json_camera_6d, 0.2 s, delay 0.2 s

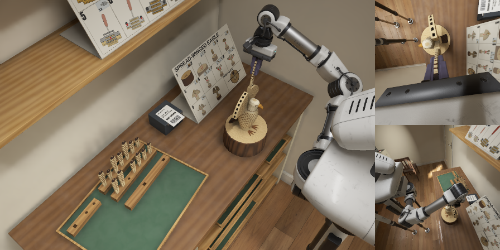R 257 -207 1418, -9 75 66, -82 -43 37, 6. Base. Camera 2209, -1 -63 -78
{"arm": {"position": [0.257, -0.207, 1.418], "rotation": [-0.561, 0.504, -0.657, -0.823, -0.429, 0.373], "gripper": 0.006}, "base": [0.000, 0.000, 0.000]}

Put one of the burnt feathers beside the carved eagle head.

{"arm": {"position": [0.257, -0.202, 1.424], "rotation": [-0.561, 0.504, -0.657, -0.822, -0.430, 0.373], "gripper": 0.000}, "base": [0.000, 0.000, 0.000]}
